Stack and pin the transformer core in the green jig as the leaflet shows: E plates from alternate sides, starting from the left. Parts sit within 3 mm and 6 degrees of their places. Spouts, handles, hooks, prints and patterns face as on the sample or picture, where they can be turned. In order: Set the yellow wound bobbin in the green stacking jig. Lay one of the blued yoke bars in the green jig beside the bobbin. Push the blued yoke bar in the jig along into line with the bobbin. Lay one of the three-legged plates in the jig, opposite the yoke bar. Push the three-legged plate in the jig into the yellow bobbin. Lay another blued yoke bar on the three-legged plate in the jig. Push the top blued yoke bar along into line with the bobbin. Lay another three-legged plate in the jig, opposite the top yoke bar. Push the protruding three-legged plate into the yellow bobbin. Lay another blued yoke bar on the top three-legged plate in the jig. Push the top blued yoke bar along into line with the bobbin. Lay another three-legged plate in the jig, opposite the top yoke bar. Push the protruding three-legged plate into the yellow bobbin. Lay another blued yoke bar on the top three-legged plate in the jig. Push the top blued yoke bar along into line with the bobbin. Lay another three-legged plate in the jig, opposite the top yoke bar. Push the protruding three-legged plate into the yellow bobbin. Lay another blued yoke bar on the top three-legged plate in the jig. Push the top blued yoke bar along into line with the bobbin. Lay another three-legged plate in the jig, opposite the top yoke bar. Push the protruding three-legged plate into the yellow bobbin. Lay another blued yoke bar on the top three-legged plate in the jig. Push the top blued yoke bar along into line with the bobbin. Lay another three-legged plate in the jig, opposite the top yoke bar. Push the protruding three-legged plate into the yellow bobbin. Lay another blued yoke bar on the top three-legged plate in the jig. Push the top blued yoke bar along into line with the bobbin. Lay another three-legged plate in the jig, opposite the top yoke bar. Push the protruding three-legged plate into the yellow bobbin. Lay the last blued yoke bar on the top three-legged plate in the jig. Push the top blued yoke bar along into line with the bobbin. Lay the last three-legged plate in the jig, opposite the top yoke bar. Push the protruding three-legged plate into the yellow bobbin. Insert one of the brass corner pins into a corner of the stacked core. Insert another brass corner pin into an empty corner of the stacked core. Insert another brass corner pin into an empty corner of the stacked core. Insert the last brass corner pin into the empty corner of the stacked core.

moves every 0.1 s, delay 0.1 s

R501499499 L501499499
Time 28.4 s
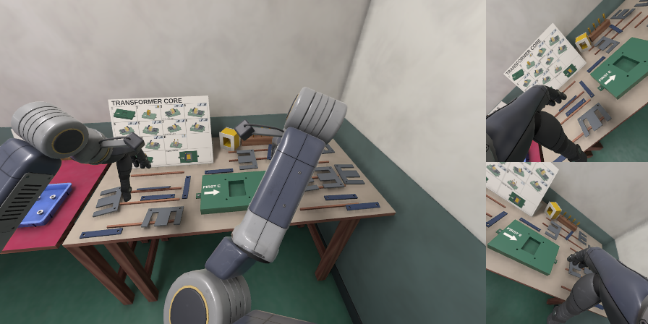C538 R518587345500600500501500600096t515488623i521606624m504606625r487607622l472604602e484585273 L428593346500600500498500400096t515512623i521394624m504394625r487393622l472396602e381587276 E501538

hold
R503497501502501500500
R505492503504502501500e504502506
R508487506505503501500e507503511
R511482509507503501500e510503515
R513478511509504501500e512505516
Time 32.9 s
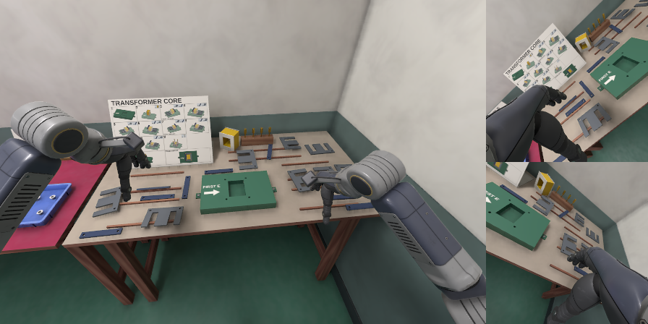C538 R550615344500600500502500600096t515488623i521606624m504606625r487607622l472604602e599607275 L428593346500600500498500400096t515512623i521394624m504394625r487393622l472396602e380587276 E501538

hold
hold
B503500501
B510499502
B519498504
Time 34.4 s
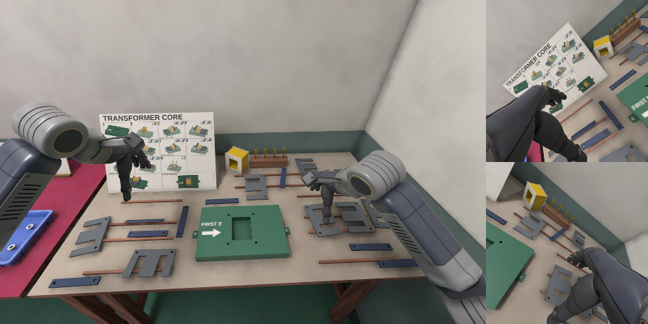C538 R550615344500600500501500600096t515488623i521606624m504606625r487607622l472604602e599607275 L428593346500600500498500400096t515512623i521394624m504394625r487393622l472396602e380587276 E501538

B552496511
B548496510
B543496509
B538497508
B531497507
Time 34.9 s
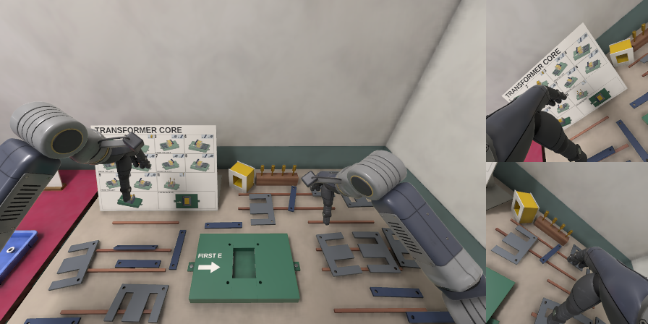C539 R550615344500600500501500600096t515488623i521606624m504606625r487607622l472604602e599607274 L428593345500600500498500400096t515512623i521394624m504394625r487393622l472396602e380587275 E501538

B523498505
B515498503
hold
hold
hold
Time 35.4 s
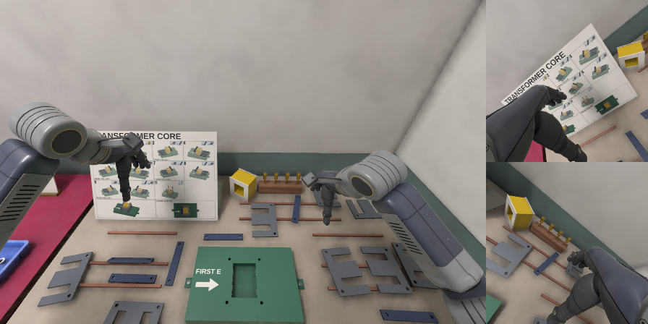C539 R550615343500600500502500600096t515488623i521606624m504606625r487607622l472604602e599607274 L428593345500600500498500400096t515512623i521394624m504394625r487393622l472396602e380587275 E501538

hold
hold
hold
hold
hold
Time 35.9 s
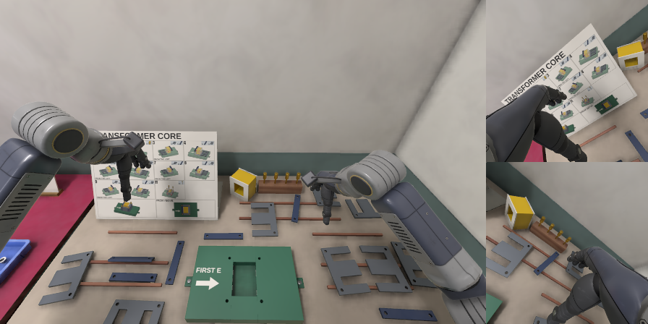C538 R550615344500600500502500600096t515488623i521606624m504606625r487607622l472604602e599607275 L428593346500600500498500400096t515512623i521394624m504394625r487393622l472396602e380587276 E501538

hold
hold
E500501
E499514
E498538
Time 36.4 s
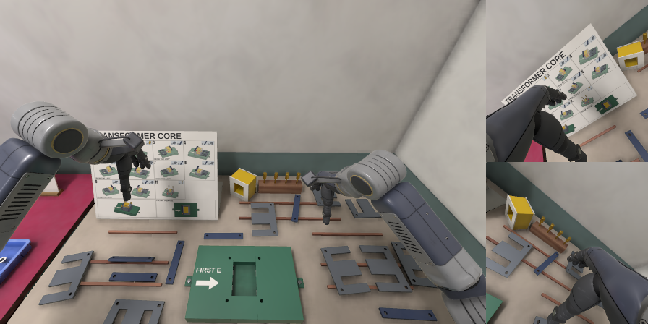C539 R550614344500600500501500600096t515488623i521606624m504606625r487607622l472604602e599607275 L428593346500600500499500400096t515512623i521394624m504394625r487393622l472396602e380587276 E501539

E498560
E498565
E498548
hold
hold
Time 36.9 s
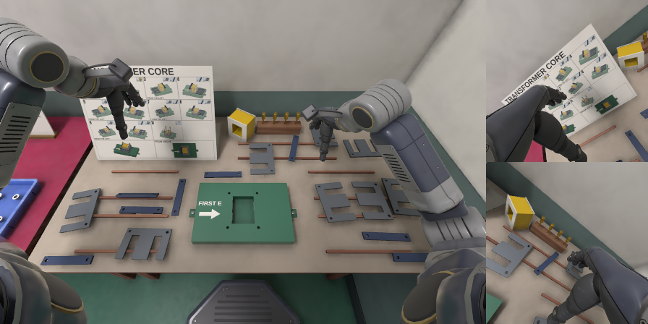C555 R548609347500600500500500600096t515488623i521606624m504606625r487607622l472604602e598601279 L426587348500600500500500400096t515512623i521394624m504394625r487393622l472396602e380581277 E500554

hold
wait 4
Li499500500m500505500r500501500
Li497500500m500529496r500518501l500505503
Li496500500m501553477r501548490l503533506
Li496500500m502551460r502562461l507560489
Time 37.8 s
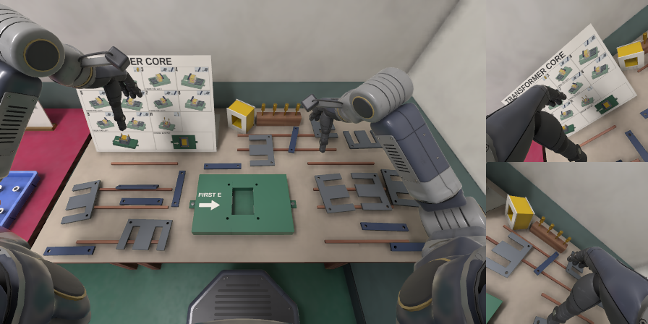C555 R548608348500600500500500600096t515488623i521606624m504606625r487607622l472604602e598601279 L426587348500600500500500400093t515512623i519394624m504414623r488406623l472400604e380581277 E500555

Li497500500m502530456r502542450l507556460
Lr501516459l502528455
Ll500503472
Lm500500497l500499493
R499499500t500502501i500498501m500497500r500497500l500498501 L500500498500501500500t500497501i500503501m500500499r501500497l501500496
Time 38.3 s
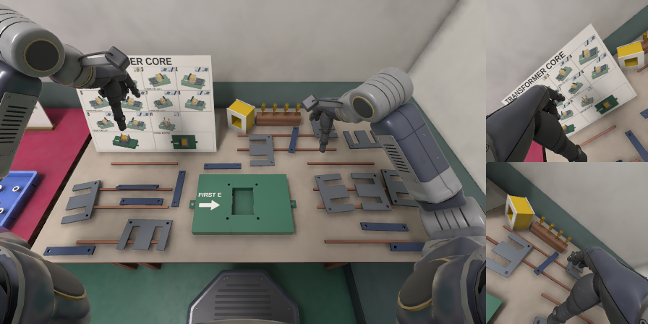C555 R548608348500600500500500600096t515488623i521606624m504606625r487607622l472604602e598601279 L426587348500600500500500400071t515512623i515396624m506456575r489460568l478461563e380581277 E500555

R492497505500496500500t500506502i500497501m500498500 L501501491500506499500t500489501i500511501
R483495513500491500500t500502501i500498501m500498500 L501503484500512497500t500489501i500512501r500500499
R474496520500486500500 L500507479500516496500t500489500i500511496
R467499525501483500500 L500511476500518496500t500491496i500510489
R464501527501482500500 L501513476499518496500t500489490i501512483
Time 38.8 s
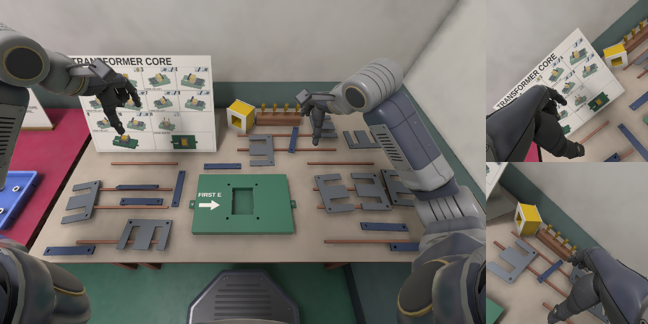C555 R539607355500600499484501599096t515491624i521602625m504604625r488604622l472602603e594597288 L426589341504600499481500402049t515499624i515412623m506456574r490460566l479461560e379589269 E500555

R464503528501481500500 L501514476498518496500t501488483i501510486
R464504528501481500500e482487523 L501515476498518497500t500491486i500503493
R465505528501481500500 L502515476499519497500t500496492i500501498
R465506528501481500500 L502515476498519496500t499499499i500501499l500500499e504515482
R464506528501481500500 L501516476497518497500t500495500i501506499m500500498r500499498l500500498
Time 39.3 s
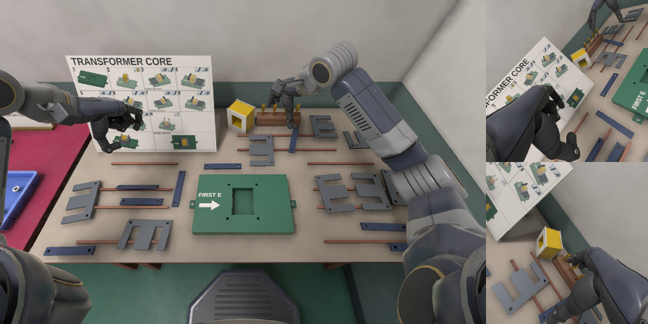C555 R520610370501600500451501587096t515491624i521602625m504604625r488604622l472602603e583591301 L427598328510599495448500414029t516484607i516423607m506456574r490460566l479461560e381599258 E500555

R464507528501482500500 L501516476497518497500t500498499i500501500m500500499r500499500l500500499
R465508528501482500500 L502516476497518497500t501495499i500503500m500500498r500500499l501500499
R466509527501482501500 L502516476497519497500t500502500i499497501m500500501r500500501l501500501e500504485
R469509525501483501500 L502517477497519498500t500502500e496498484
R476510519501487500500 L502517477497518498500r500500501l500500501e494495485
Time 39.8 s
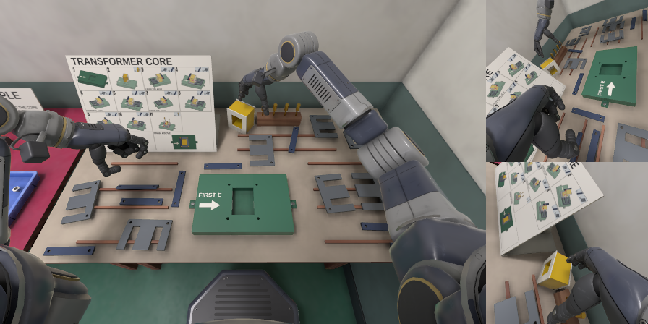C555 R500614386500600500424500565096t515491624i521602626m504604625r488604622l472602603e564583311 L428607315512598486422500437025t516481607i516425607m506456573r490460565l479461559e382603249 E500555

R483510513501491500500 L502517476497518498500e492491485
R491507507501495501500 L502517476496518498500e492489487
L503517477496518498500e493489491
R501499499501500500500 L503518477496518499500e494490493
L503518476496518499500e494489495
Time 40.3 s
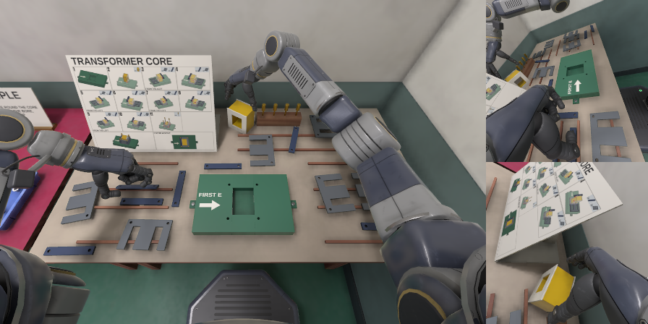C555 R494617391500600501417500556096t515491624i521602626m504604625r488604622l472602603e556580313 L429617302509597476405500467027t516482607i516423608m506456574r490460566l479461560e379599242 E500555

L503519476496518499500e492485496
L503520477496518500500e490482498
L503519480497516500500e494489501
L502517484498512500500e496492502
L501511491499507500500e497495502
